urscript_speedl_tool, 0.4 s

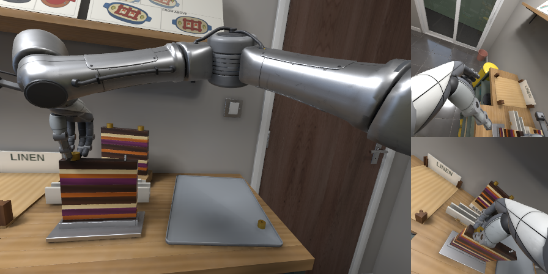R -317 172 461, 0 100 -1, -15 1 99, 11, tips 17 38 133, 26 61 134, 6 70 136, -11 61 131. L -371 16 162, -12 59 80, 86 -33 38, 104, tips 9 10 133, 25 -112 135, 7 -113 135, -11 -113 131. Base. Camera 386, 2 21 98, 100 -9 0

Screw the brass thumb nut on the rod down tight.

speedl(in_tool([-0.002, 0.000, 0.000, -0.01, -0.01, 0.64]), a=5) # right
rq_move(254) # right
set_thumb([-0.003, -0.008, 0.003]) # right
set_index([0.001, 0.008, 0.005]) # right
set_middle([0.000, 0.000, 0.000]) # right
set_ring([0.000, 0.000, 0.000]) # right
speedl(in_tool([0.000, 0.000, 0.001, 0.00, 0.00, 0.00]), a=5) # left
rq_move(0) # left
set_thumb([0.000, 0.000, 0.000]) # left
set_index([0.000, 0.000, 0.000]) # left
set_middle([0.000, 0.000, 0.000]) # left
set_ring([0.000, 0.000, 0.000]) # left
set_base([0.000, 0.000, 0.000])
